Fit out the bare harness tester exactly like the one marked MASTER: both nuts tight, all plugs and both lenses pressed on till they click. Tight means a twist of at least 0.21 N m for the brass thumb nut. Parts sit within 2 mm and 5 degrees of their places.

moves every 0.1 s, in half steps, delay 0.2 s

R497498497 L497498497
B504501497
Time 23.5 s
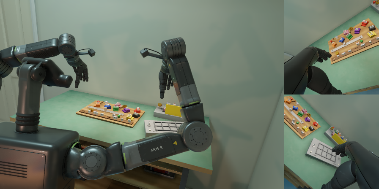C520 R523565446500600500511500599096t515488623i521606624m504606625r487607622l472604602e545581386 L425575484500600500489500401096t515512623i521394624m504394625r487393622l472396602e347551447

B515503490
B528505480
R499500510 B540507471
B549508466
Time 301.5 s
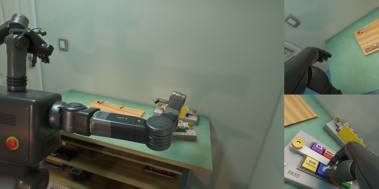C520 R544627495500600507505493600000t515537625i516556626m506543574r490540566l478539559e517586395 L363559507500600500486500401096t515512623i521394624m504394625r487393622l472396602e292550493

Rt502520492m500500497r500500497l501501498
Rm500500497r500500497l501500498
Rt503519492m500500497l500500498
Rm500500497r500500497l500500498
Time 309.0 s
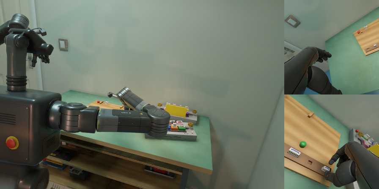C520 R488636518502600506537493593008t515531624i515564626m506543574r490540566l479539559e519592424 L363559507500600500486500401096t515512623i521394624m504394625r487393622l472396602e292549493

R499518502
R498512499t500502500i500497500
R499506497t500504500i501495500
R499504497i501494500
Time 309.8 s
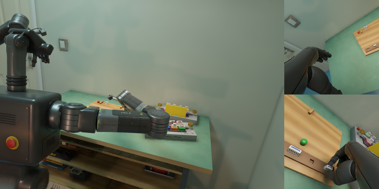C520 R488640518502600506539493592000t515535624i516557626m506543574r490540566l479539559e519593424 L363559507500600500486500401096t515512623i521394624m504394625r487393622l472396602e292549493

Rt500504499i501494498
R499484497t501509497i502489495m500500497r500500498l500500498
R505460498500498500500t501513495i503485493r500500497
R528436493500492500500t501514495m500500497l501500497
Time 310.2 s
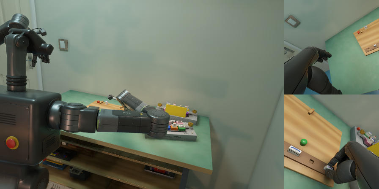C520 R488640518502600506539493592000t515536625i516555626m506544574r490540566l479539559e519593425 L363559507500600500486500401096t515512623i521394624m504394625r487393622l472396602e292549493

R565428489500486500500t501515495i502486495m500500497r500500497
R596432485500484500500m500500497r500500497l501501497
R619442483500484500500m500500497
R627458482500484500500t503514495m500500497r500500497l500500498
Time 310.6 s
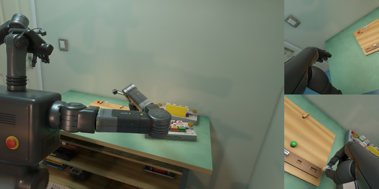C520 R497629517502600506533494594000t515536624i516554625m506544570r490540562l479539556e520590420 L363559507500600500486500401096t515512623i521394624m504394625r487393622l472396602e292549493

R632468481500484500500m500500497l500500498
R634474482501484498500m500500497r500501497l500500498
R634480482501484498500
R630490480501484498500m500500497l500501498
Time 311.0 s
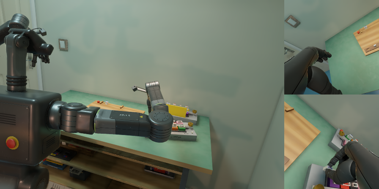C520 R522621513500600506522494597000t515536624i516554626m506544566r491540559l479540554e520588410 L363559507500600500486500401096t515512623i521394624m504394625r487393622l472396602e292549493

R626500481501482498500m500501498r499501498
R601514485501484498500
R565528491501486498500
R532530494501492498500m500501499r500502499l500501499
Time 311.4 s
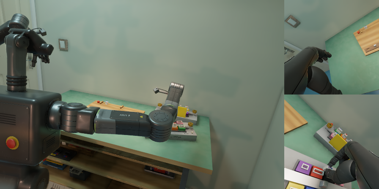C520 R548620510500600506511494599000t515537624i516554626m506544563r490541557l479541551e520588411 L363559507500600500486500401096t515512623i521394624m504394625r487393622l472396602e292549493

hold
hold
hold
hold
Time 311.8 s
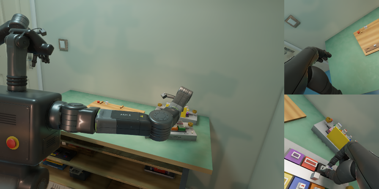C520 R555625509500600507506493600000t515537624i516554626m506545563r490543555l478542551e520589414 L363559507500600500486500401096t515512623i521394624m504394625r487393622l472396602e291550493

R499500504502498501500
R497500508503498503500
R498502506
R497500501
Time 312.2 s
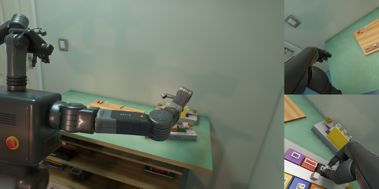C520 R555625509500600507505493600000t515537624i516554626m506546563r490543555l478542550e520589414 L363559507500600500486500401096t515512623i521394624m504394625r487393622l472396602e291550493

R499502497
R497504497
R497506497
R498508499
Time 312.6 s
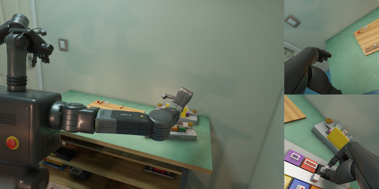C520 R555626510499600508505492600000t515537624i516554626m506546563r490543555l478542550e520589414 L363559507500600500486500401096t515512623i521394624m504394625r487393622l472396602e291550493

hold
hold
hold
R499510497502500501500t503519493i504481492
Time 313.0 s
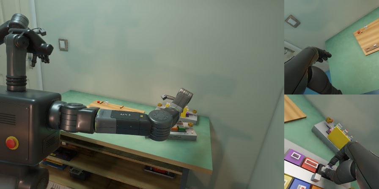C520 R554627510499600508506492600000t515537624i516554626m506546563r490543555l478542550e520589414 L363559507500600500486500401096t515512623i521394624m504394625r487393622l472396602e291549493

R501514496t503521492i504479491
R501520496
R501524496500500500500i504479490
R501528496
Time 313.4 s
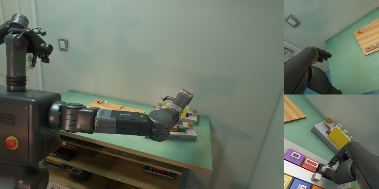C520 R555628510498600510506490599000t515538624i516554626m506546563r490543555l478542550e520589414 L363559507500600500486500401096t515512623i521394624m504394625r487393622l472396602e292549493

R501530496
R503524499
hold
R498514499
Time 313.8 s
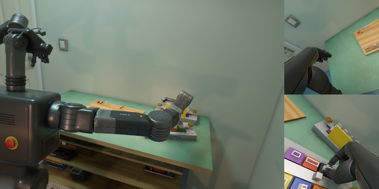C520 R555629510498599511506489599000t515538624i517554626m506546563r490543555l478542550e520589413 L363559507500600500486500401096t515512623i521394624m504394625r487393622l472396602e292549493

R498504499
R497498501
R496496501
R496496501
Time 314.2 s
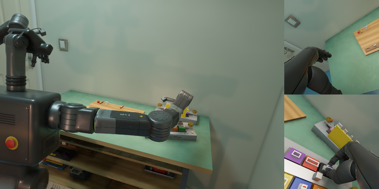C520 R555629510498599510506490599000t515538624i517554626m506546563r490543555l478542550e520589413 L363560507500600500486500401096t515512623i521394624m504394625r487393622l472396602e292550493

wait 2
Rt501510497i501489496
Rt501500500i500500501
Rt500499500i500501500
Rt500499500i500502500
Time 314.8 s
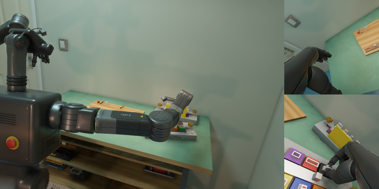C520 R555629510498600510506491599000t515537624i517554626m506546563r490543555l478542550e520589413 L363559507500600500486500401096t515512623i521394624m504394625r487393622l472396602e292549493

Rt500498500i500502499
Rt501498499i500507500
Rt501495499i499512499m500499504r500498504l500499503
Rt501495500i498514498m500499506
